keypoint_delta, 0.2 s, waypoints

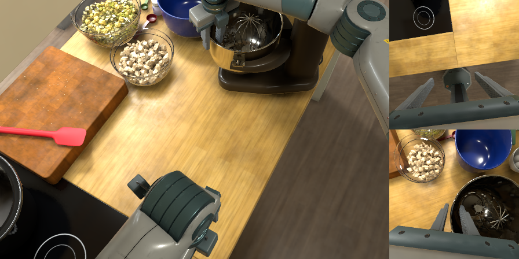R 1 809 746, -5 99 16, 85 -4 52, 35. L -47 682 126, 0 100 0, 50 0 86, 128. Camera 1019, -6 87 48, 100 6 0

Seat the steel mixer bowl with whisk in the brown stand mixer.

R440416425503500500503500500 L500500500499500500499500500
